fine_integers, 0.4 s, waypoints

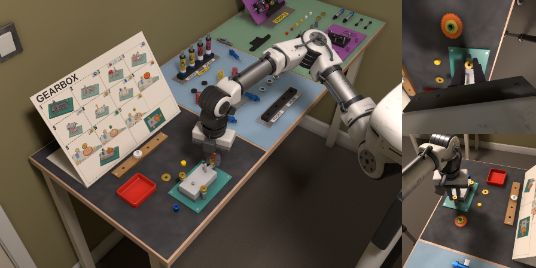R 582 282 61, 0 -1 -100, -87 -49 0, 18. Camera -7 815 952, 55 -45 -70, -64 -77 0
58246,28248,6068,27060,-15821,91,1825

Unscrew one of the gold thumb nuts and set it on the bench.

58312,28208,6077,31159,-3655,20,951
